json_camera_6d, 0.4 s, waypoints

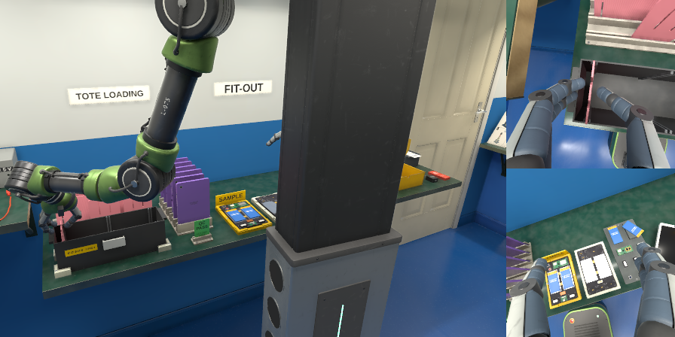R 134 -99 1402, -23 47 85, 96 -1 27, 126, tips 0 -75 146, 12 74 147, -12 74 147. L -583 172 1089, -32 68 66, 86 -10 51, 22, tips 0 18 145, 12 -16 147, -12 -27 149. Base. Camera 1542, 3 -93 -37
{"right": {"position": [0.134, -0.099, 1.402], "rotation": [-0.136, -0.883, 0.449, 0.964, -0.013, 0.267], "gripper": 0.126, "thumb": [0.000, -0.075, 0.146], "index": [0.012, 0.074, 0.147], "middle": [-0.012, 0.074, 0.147]}, "left": {"position": [-0.583, 0.172, 1.089], "rotation": [-0.411, -0.726, 0.551, 0.855, -0.098, 0.509], "gripper": 0.022, "thumb": [0.000, 0.018, 0.145], "index": [0.012, -0.016, 0.147], "middle": [-0.012, -0.027, 0.149]}, "base": [0.000, 0.000, 0.000]}

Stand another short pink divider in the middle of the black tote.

{"right": {"position": [0.134, -0.099, 1.402], "rotation": [-0.136, -0.883, 0.449, 0.964, -0.013, 0.267], "gripper": 0.126, "thumb": [0.000, -0.075, 0.146], "index": [0.012, 0.074, 0.147], "middle": [-0.012, 0.074, 0.147]}, "left": {"position": [-0.599, 0.134, 1.116], "rotation": [-0.716, -0.634, 0.293, 0.536, -0.231, 0.812], "gripper": 0.017, "thumb": [0.000, 0.018, 0.145], "index": [0.012, -0.017, 0.147], "middle": [-0.012, -0.017, 0.147]}, "base": [0.000, 0.000, -0.001]}
